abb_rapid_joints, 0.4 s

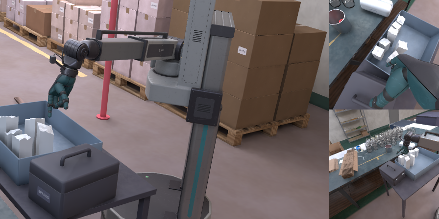R joints -66 98 297 -4 -83 116, 389 788 283, -25 62 -74, 63 -48 -61, 65, tips 15 -10 122, 16 103 119, 6 37 87, -8 31 78, -18 32 70. Torso joints 620. Camera -55 2393 963, 4 -93 -35, -99 -9 14
MoveAbsJ [-66.2,98.0,297.5,-4.3,-82.7,115.8], vmax, fine, tool0;
g_MoveTo 64.5;
Set_thumb [14.8,-9.7,122.0];
Set_index [15.9,103.0,118.7];
Set_middle [6.1,36.6,87.0];
Set_ring [-8.2,31.1,78.2];
Set_little [-18.0,32.1,70.3];
Set_torso [619.9];

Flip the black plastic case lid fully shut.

Stop;
